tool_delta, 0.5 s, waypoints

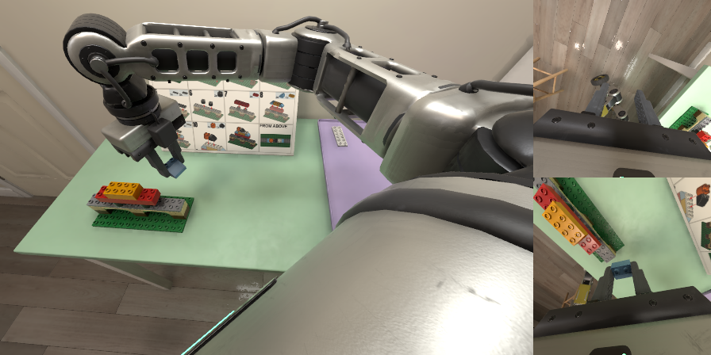R -195 306 267, 1 100 1, 47 -1 88, 30. L -463 288 -126, 0 100 0, -15 0 99, 46. Base. Head -37 53. Camera 459, 0 80 61, 100 0 0

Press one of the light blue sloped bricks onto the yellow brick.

R546439510500501452471 L500500500500500500500 B500500500
